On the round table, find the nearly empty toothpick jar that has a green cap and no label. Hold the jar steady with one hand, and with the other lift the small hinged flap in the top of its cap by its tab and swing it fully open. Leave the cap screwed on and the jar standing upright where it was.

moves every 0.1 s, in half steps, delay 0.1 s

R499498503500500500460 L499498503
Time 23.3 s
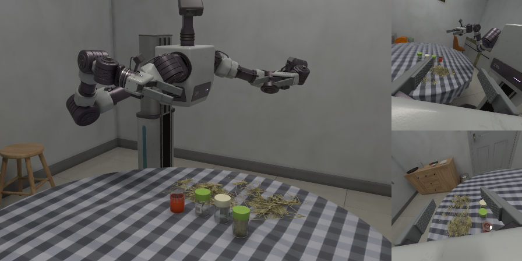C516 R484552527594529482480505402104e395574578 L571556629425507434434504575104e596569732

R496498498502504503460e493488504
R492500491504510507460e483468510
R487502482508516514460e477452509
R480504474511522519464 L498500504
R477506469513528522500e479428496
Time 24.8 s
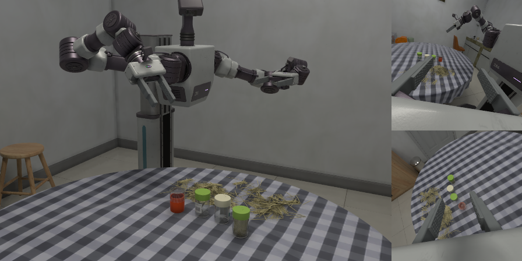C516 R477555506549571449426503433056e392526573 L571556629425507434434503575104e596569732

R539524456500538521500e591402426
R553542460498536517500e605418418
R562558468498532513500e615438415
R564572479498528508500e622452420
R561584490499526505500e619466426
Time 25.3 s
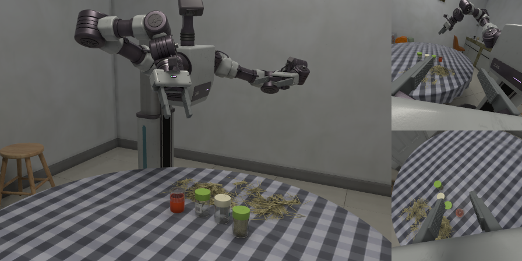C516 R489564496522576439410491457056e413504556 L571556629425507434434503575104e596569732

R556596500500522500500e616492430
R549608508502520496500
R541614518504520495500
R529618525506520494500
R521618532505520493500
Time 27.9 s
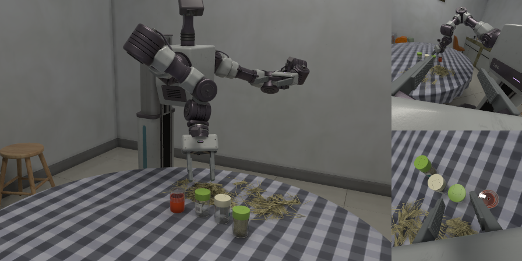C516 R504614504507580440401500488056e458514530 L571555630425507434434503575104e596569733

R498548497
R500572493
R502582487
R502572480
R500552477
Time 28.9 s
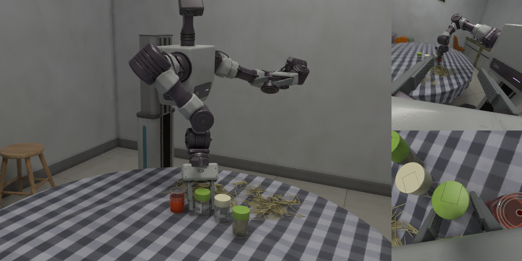C516 R504635497507580440401499488056e463527526 L571555629425507434434503575104e596570733

hold
R499498503500500500460
R499498503500500500460
R499498503500500500460
R499496503499500498460
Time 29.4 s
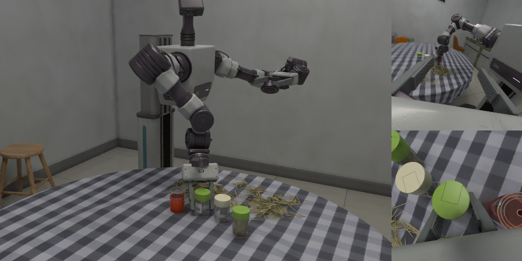C516 R504635497507580440401500488044e463527526 L571555630425507434434503575104e596570733

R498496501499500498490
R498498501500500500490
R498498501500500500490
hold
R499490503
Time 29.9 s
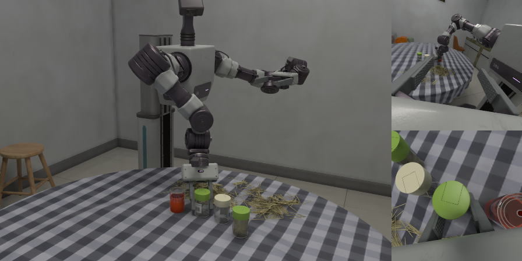C516 R504635497507580440401500488043e462528526 L571555630425507434434503575104e596569733

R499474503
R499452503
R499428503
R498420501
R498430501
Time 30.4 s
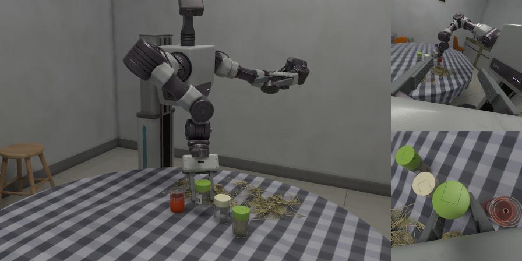C516 R505626498508580440401500487044e458524527 L571555629425507434434503575104e596570733

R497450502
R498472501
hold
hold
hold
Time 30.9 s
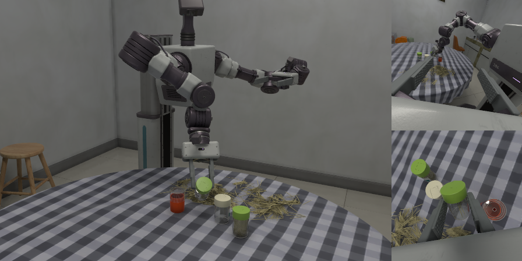C516 R505618497508580440401500488044e455519529 L571555630425507434434503575104e596570733

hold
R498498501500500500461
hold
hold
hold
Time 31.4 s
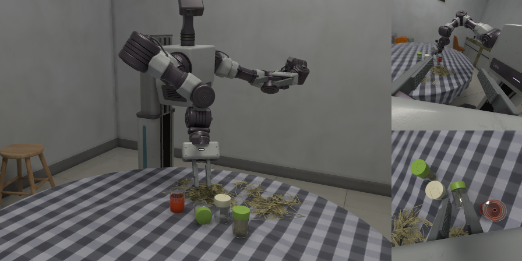C516 R505618497507580440401500488021e455519529 L571555630425507434434503575104e596569733

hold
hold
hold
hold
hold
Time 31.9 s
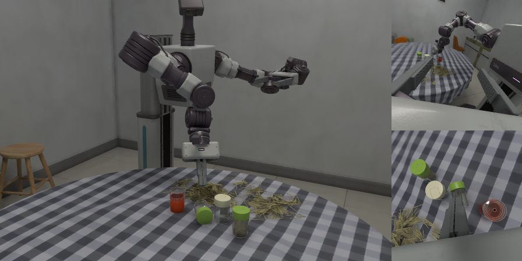C516 R505618497507580440401500488000e455519529 L571555630425507434434503575104e596569733

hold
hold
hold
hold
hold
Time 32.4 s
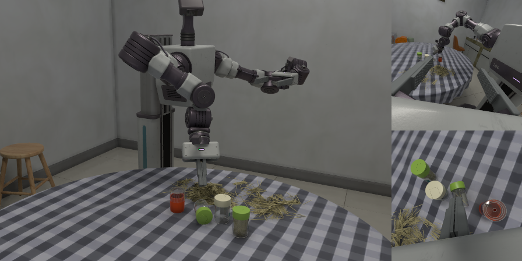C516 R505618497507580440401500488000e455519529 L571555630425507434434503575104e596569733

hold
R498500504507500500540
R498502504515500503540
R497504506525500504540
R497506506533500504540
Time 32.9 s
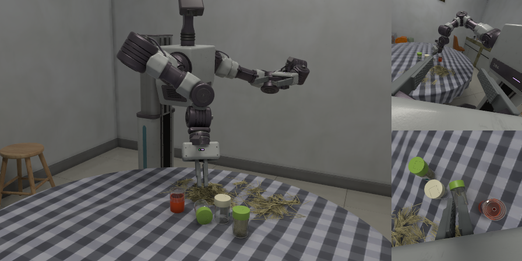C516 R504618498507584445401500488012e453520529 L571555630425507434434503575104e596569733

R496508509538498506537
R496506509540498505500
R496506509540498505500
R496504509540500505500
R496506509538500506500
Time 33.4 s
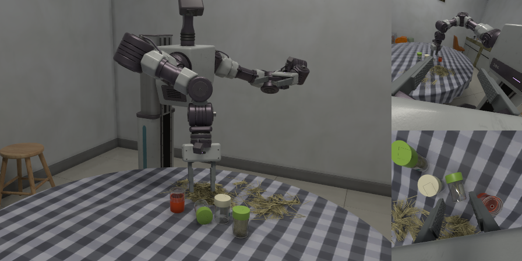C516 R504620499504596473401500486054e451520530 L571555630425507434434503575104e596570733

R498510508535498505500
R499530505525498504500
R499550503514500501500
R498560501
R498554501
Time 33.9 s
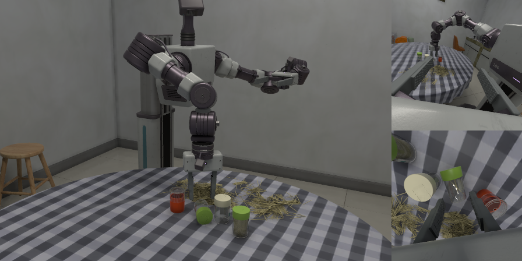C516 R504628500501600495401500486054e458520528 L571555630425507434434503575104e596569733

R498542501
R498532501
R498516501
hold
hold
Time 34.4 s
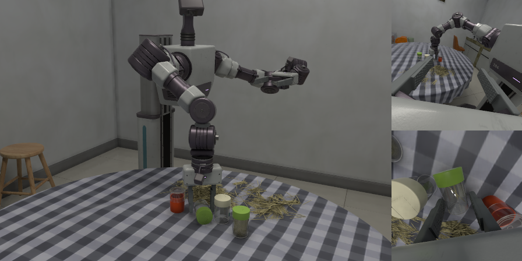C516 R504636499501600495401500486054e462524527 L571555630425507434434503575104e596569733

hold
R499498503500500500460
R499498503500500500460
R498498501500500500460
R498496501500500500460
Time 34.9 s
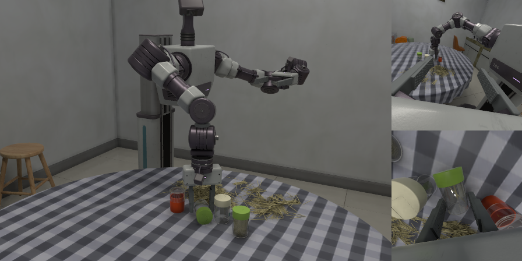C516 R504636499501600495401500486045e462524527 L571555630425507434434503575104e596570733

R498496501500500500460
R499496503500500500490
R499498503500500500490
R499498503500500500490
R499484503
